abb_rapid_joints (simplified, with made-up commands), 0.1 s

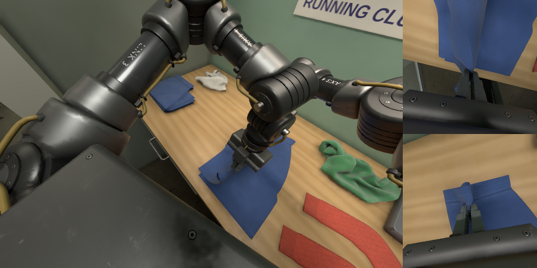R joints 98 -13 -121 49 -64 7 -3, 691 -6 952, 34 -6 -94, -35 -94 -7, 7. L joints 112 2 -106 121 -68 22 7, 354 53 1010, -14 12 -98, -35 -93 -6, 6. Torso joints 755. Base. Head 32 52. Camera 115 39 1445, 53 32 -78, 52 -85 0
T_ROB_R: MoveAbsJ [98.0,-12.6,-121.2,48.9,-63.8,7.4,-3.0], v10, fine, tool0;
T_ROB_R: g_MoveTo 7.4;
T_ROB_L: MoveAbsJ [112.2,2.1,-105.7,120.8,-68.3,22.2,7.2], v10, fine, tool0;
T_ROB_L: g_MoveTo 6.2;
Set_torso [755.0];
Set_base [0.0,0.0,0.0];
Set_head [31.5,51.6];

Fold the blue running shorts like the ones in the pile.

T_ROB_R: MoveAbsJ [97.8,-9.8,-120.3,53.6,-63.3,4.7,-1.7], v200, fine, tool0;
T_ROB_R: g_MoveTo 7.2;
T_ROB_L: MoveAbsJ [110.3,-2.1,-105.6,118.6,-68.0,20.9,9.1], v200, fine, tool0;
T_ROB_L: g_MoveTo 7.4;
